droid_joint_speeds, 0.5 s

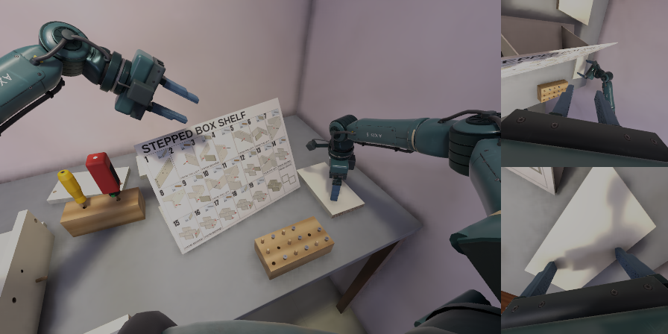R joints 75 55 -103 60 -90 68 -46, 496 -481 31, -6 -8 -99, 80 -60 0, 109. L joints 87 14 -73 60 -62 67 42, 572 -73 343, -2 -79 -62, 2 -62 79, 40. Torso joints 405. Base. Head -22 42. Camera 106 -30 580, 69 -28 -67, -37 -93 0

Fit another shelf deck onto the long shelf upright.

[0.11, 0.49, -0.20, 0.81, -0.17, -0.08, 0.72, 0.00, 0.01, 0.00, 0.00, 0.00, 0.00, 0.00, 0.01, 0.64, -0.004, 0.000, 0.000, 0.000, 0.00, 0.00]
